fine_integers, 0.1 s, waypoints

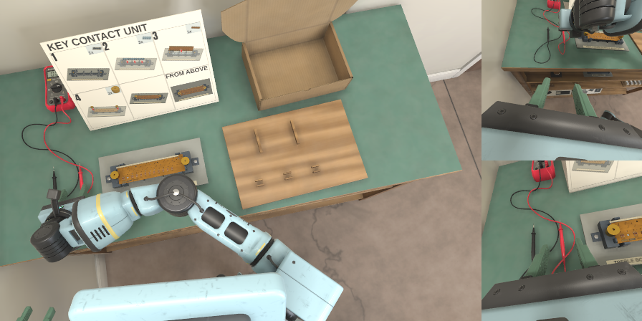R 701 -99 68, 52 -47 -71, -65 -76 3, 50. L 534 159 155, 42 -65 -64, -84 -54 -1, 45. Base. Camera 230 -237 1049, 13 -21 -97, -82 -57 1
70145,-9936,6809,25053,-9141,10159,4978,53444,15898,15493,22119,-12215,10461,4468,0,0,0

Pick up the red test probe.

70309,-9684,5641,24238,-9697,10900,4978,53488,15861,15503,22101,-12288,10370,4468,5,-18,2
